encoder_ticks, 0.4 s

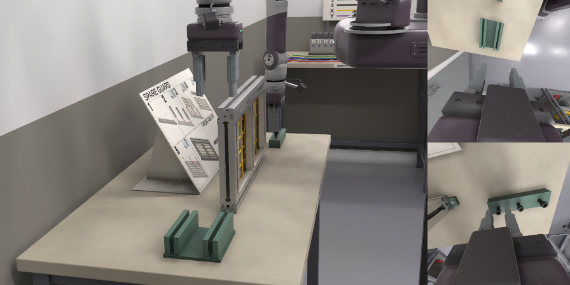R joints 29 56 43 78 -1 2 -27, 349 -347 67, 0 0 -100, -1 -100 0, 28. L joints 38 20 25 102 0 33 -128, 353 417 338, 0 0 -100, -100 1 0, 52. Torso joints 959. Base. Camera 99 1432 537, 24 -93 -28, -97 -24 -3
2376,2686,2541,2939,2031,2075,1743,28,2480,2276,2331,3205,2045,2426,591,52,959,0,0,2048

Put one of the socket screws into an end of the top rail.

2374,2705,2541,2923,2028,2069,1747,28,2480,2276,2331,3205,2044,2426,591,52,959,0,0,2048
